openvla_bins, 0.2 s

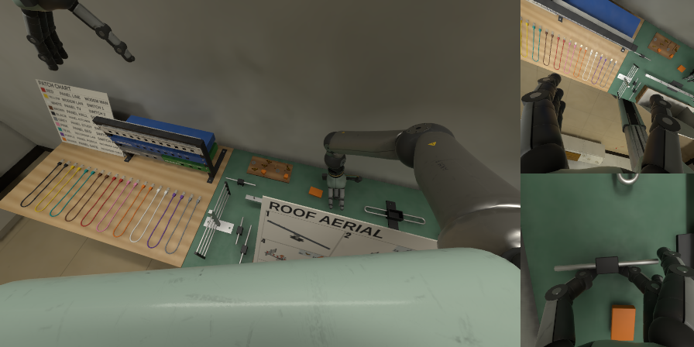R 360 87 902, 33 62 71, -30 79 -54, 25, tips 0 -22 145, 23 78 145, 0 21 146, -23 78 145. L -364 -253 417, 0 52 85, 100 -6 4, 126, tips 0 76 145, 23 -74 147, 0 -74 147, -23 -74 147. Base. Camera 845, 0 -52 -85

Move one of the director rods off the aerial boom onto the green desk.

127 130 131 128 128 128 21 128 128 128 128 128 128 128 128 128 128 128 128 128 128 128 128 128 128 255 128 128 128 128 128 128 128 128 128 128 128 128 128 128 128
